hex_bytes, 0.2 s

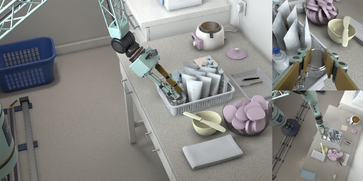R 104 1231 1562, 69 64 -34, -44 0 -90, 36. Camera 2098, -4 61 79, 100 7 0

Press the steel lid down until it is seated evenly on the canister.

8228047D37FF800800CBB
